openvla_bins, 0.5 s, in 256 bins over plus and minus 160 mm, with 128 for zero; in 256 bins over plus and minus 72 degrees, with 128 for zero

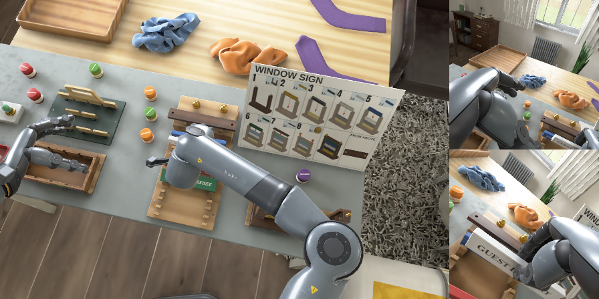R -73 -14 944, 4 23 97, 24 -95 22, 7, tips 17 34 124, 24 58 125, 6 58 125, -13 40 59. L -313 -11 686, 68 -3 73, 42 83 -35, 96, tips 17 13 122, 29 -106 123, 6 -107 125, -18 -107 121. Base. Camera 1858, 0 -36 -93

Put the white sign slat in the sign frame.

169 127 46 127 129 127 0 128 128 128 128 128 128 128 128 128 128 129 127 128 128 128 128 128 128 255 128 128 128 128 128 128 128 128 128 128 128 128 128 128 128
